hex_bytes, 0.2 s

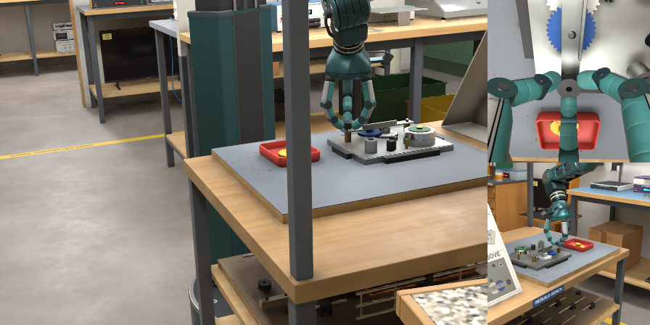R 195 335 1265, -1 100 0, -15 0 -99, 19, tips 0 -18 151, 16 9 151, -14 8 152. Base. Camera 411, -2 31 95, 100 5 0

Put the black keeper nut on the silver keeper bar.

8097F6800801803D26F87800800800800800800800800800800800800
